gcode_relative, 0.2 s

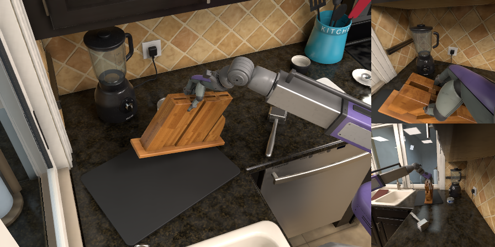R 542 629 267, -8 60 -80, 100 4 -8, 30, tips 13 18 122, 20 61 122, 4 63 124, -12 66 119, -28 89 104. Camera -325 940 1116, 66 -23 -72, -34 -94 0

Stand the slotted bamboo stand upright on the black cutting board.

G91 G1 X-21.4 Y33.2 Z3.3 A0.0 B0.0 C0.0 S14.7
